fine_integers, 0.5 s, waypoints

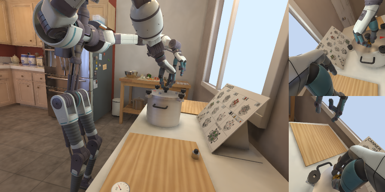R 608 10 1075, -6 -2 -100, 87 50 -6, 6, tips 22 44 152, 34 72 154, 8 71 154. L 690 252 1150, -1 0 -100, -62 78 0, 37, tips 21 -19 154, 21 -97 155, 9 -55 93. Base. Camera 646 -895 1213, -18 96 -24, 98 20 8
60846,1014,107498,-15545,-26826,758,634,2154,4445,15227,3411,7181,15425,831,7057,15362,69040,25182,114991,10331,-29594,0,3654,2121,-1870,15356,2130,-9672,15485,871,-5456,9265,0,0,0

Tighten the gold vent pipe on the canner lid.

61058,1238,107402,-26875,-15444,540,0,2311,5596,14848,3271,6651,15257,901,6681,15237,69065,25317,114980,10333,-29588,18,3634,2118,-1882,15357,2127,-9642,15486,871,-5432,9251,-17,0,-3
